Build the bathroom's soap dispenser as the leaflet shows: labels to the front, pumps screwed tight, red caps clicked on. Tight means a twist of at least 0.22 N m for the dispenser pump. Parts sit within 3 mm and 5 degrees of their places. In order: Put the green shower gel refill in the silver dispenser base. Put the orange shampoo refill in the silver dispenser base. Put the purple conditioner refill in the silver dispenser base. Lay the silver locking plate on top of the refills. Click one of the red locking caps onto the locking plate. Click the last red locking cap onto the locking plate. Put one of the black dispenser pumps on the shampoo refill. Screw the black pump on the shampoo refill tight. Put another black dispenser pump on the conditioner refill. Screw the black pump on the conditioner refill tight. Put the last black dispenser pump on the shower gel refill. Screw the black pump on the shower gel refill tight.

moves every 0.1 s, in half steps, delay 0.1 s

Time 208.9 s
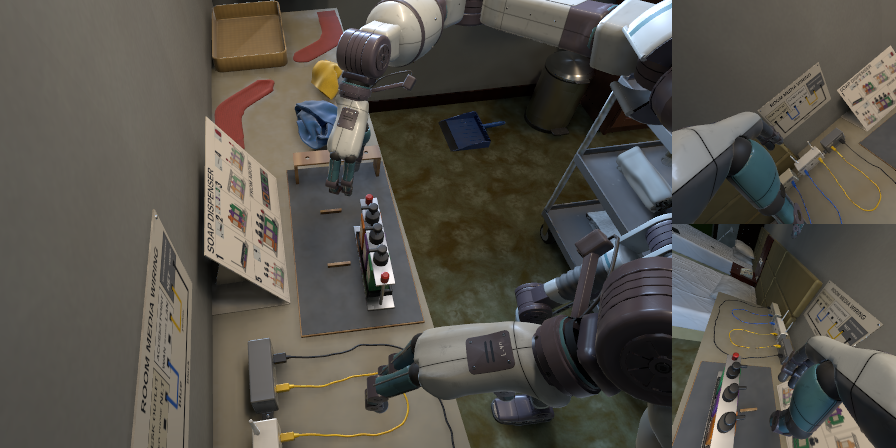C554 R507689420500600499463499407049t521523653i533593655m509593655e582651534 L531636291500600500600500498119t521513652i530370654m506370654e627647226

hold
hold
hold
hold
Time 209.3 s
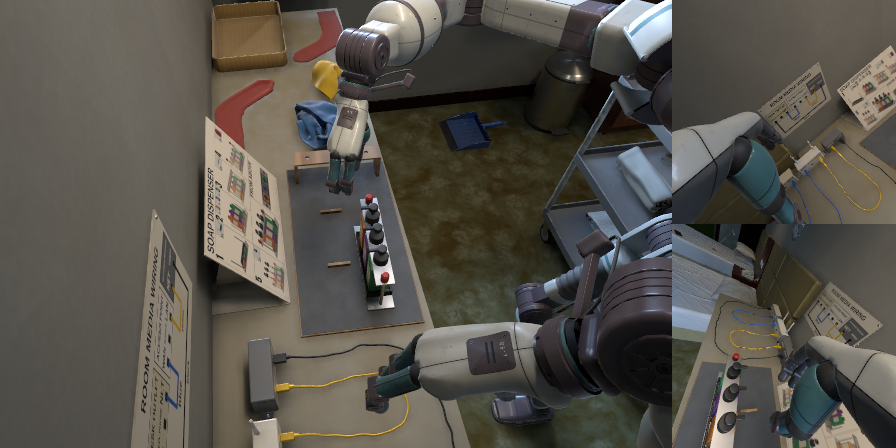C554 R507689420500600499463500407050t521523653i534593655m509593654e582651534 L531636291500600500600500498119t521513652i530370654m506370654e627647226

hold
hold
hold
hold
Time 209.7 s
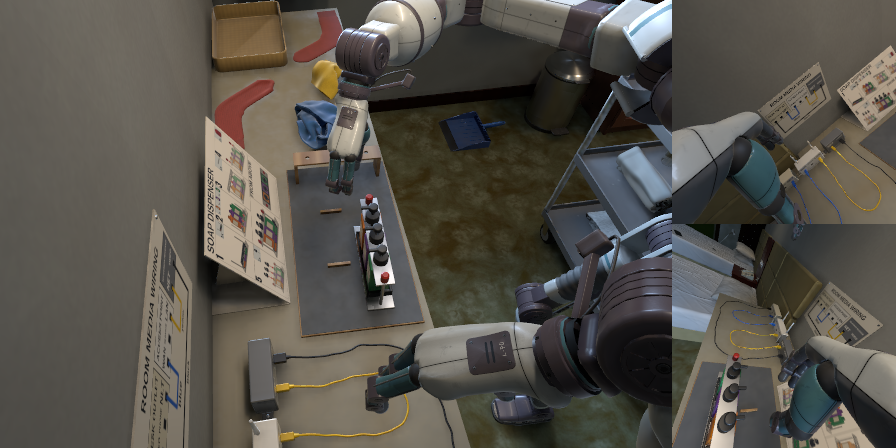C554 R507689420500600499463500407050t521523653i534593655m509593654e582651534 L531636291500600500600500498119t521513652i530370654m506370654e627647226

hold
hold
hold
hold
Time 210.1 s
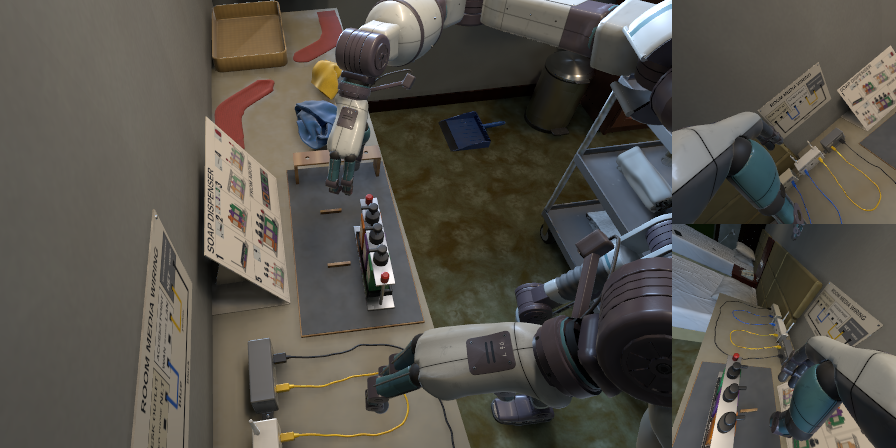C554 R507689420500600499463500407050t521523653i534593655m509593654e582651534 L531636291500600500600500498119t521513652i530370654m506370654e627647226

done
